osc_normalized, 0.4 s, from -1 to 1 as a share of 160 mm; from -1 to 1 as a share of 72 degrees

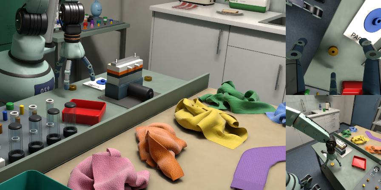R 329 -224 40, 1 0 -100, 98 -18 1, 142, tips 0 -82 147, 70 40 147, -70 40 147. Base. Camera 1171 -1480 570, -37 86 -36, 91 42 6

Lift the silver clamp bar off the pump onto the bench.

[0.247, 0.079, 0.311, -0.007, 0.006, 0.000, -0.56, 0.000, 0.061, -0.001, -0.080, -0.044, 0.001, 0.081, -0.046, 0.000, 0.000, 0.000, 0.000]
